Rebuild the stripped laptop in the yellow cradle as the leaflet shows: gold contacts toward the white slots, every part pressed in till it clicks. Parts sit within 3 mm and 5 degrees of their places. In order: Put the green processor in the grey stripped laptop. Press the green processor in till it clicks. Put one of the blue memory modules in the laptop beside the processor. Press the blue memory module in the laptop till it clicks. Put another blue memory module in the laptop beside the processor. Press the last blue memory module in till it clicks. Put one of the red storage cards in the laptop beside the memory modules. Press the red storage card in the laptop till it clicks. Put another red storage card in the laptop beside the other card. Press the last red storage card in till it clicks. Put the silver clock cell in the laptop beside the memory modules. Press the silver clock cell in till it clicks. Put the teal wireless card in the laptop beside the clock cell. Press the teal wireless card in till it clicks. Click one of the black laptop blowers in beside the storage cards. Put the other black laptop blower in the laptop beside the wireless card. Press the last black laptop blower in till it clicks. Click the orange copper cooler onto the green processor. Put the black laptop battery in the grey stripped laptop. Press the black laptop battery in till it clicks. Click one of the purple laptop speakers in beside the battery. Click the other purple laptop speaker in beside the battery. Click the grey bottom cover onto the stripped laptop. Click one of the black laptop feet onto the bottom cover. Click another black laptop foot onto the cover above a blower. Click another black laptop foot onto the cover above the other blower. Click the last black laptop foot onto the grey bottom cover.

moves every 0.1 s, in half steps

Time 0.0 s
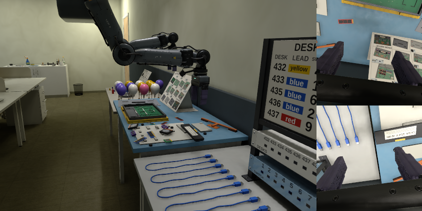C514 R553568530500600500473500596094e465510512 L527542662500600500473500596094e443503635

hold
R500496500499498498500
R502488499500496497500
R507466495502490489500
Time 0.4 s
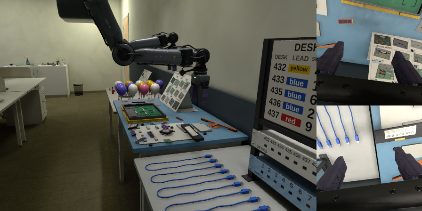C514 R554566530502600500471500596094e464510511 L527542662500600500473500596094e443503635

R509438491502484479500
R507412478502480472500
R504392460501480467500
R497388438498484467500
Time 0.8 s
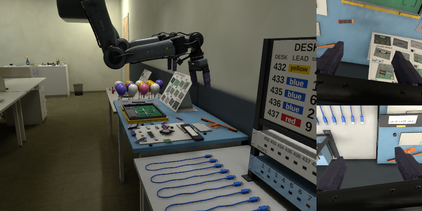C514 R555545523524597503458508591094e456513509 L527542662500600500473500596094e443503635

R490396421495490469500
R484406408493496473500
R480416396493502476500
R476426387492508481500
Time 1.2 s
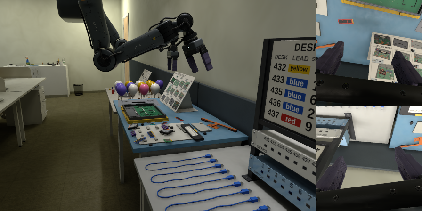C514 R551525502543590499460521589094e447516506 L527542662500600500473500596094e443503635

R471434383488512484500
R467442381488514487500
R460448379489518488500
R456454379489520491500 L498502497500498500500
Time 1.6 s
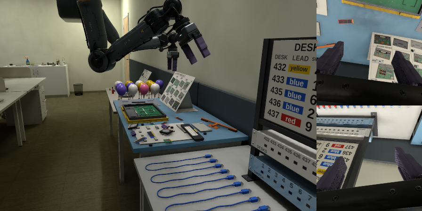C514 R542512476551585486472532591094e442517504 L527542662500600500473500596094e443503635

R449458377487522492500 L495506489500494500500
R444462377488524494500 L485514469500484500500
R438464379489526495500 L474524443500468500500
R432468381489526495500 L462534419500456500500
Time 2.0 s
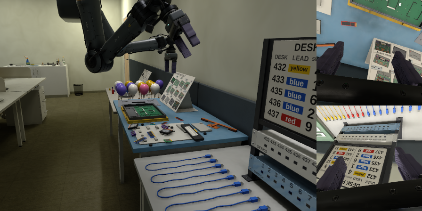C514 R529504450551581470490540591094e440517501 L523546653500600500456500590094e438506632

R427470385488528497500 L453536403500446500460
R421472389489530498500 L448536397500442500460
R417472390492530499500 L449536394500442500460
R411478396494532499500 L449536394500440500500
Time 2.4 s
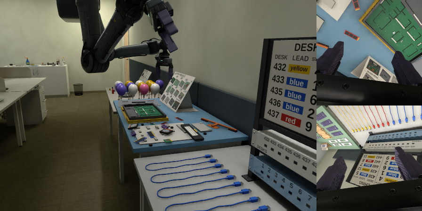C514 R511498426544577454511546588094e437517496 L512554630500600501422500562090e424513626

R405480401493532500500 L449536394498440501500
R397480407493532500500 L448538392498442501467
R393482412494534499500 L451536393500442500500
R387486418497536500500 L450532396500440500500
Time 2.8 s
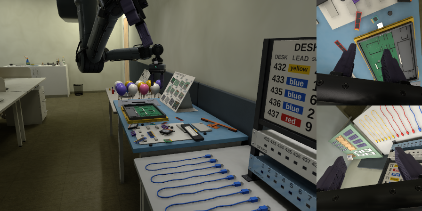C514 R488494406531575441532550581094e433516491 L500562606500600501402500522050e413516624

R382488424497536500500 L449528394497440500500
R379492434497534500500 L450520396497442500500
R377494441499536498500 L451510400500444500500
R386496454500532497500 L461510417500454500500
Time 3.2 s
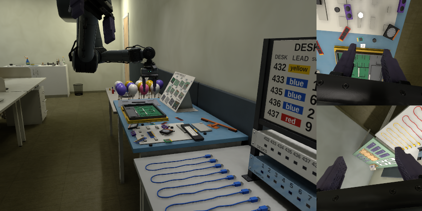C514 R462491392516574434553550569094e429516488 L489566584500600500402500479050e410516623

R401498465502528499500 L473520441500466500500
R430502478500520500500 L486522466500480500500
R462502488500512500500 L492518486498492501500
R485504496 L498510497
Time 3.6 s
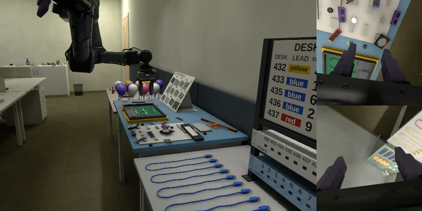C514 R449492388508574433561549562094e426515486 L486570578500600500406500466050e409516621

hold
R500500500
hold
hold
B501496500
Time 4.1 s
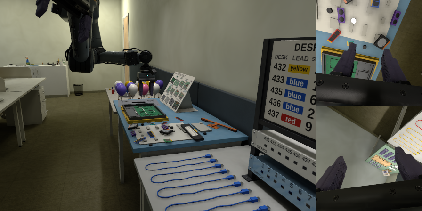C514 R448492388508574433561549562094e426515486 L486570578500600500406500466050e409517621

B504486500
B508473500
L504500495 B512460500
B515451500
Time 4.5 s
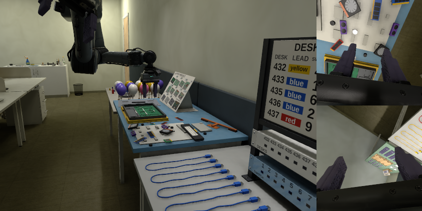C514 R456492376508574433561549562094e432515477 L493571566500600500406500466050e415517611

B517445500
B517442500
B517444500
B516449500
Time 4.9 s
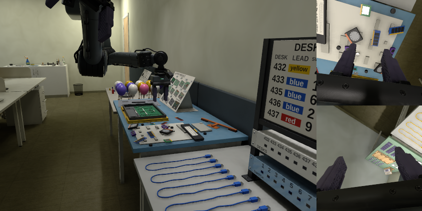C514 R470491354508574433561549562094e446515455 L508571543500600500406500466050e429517589

B513458500
B509469500
B505481500
hold
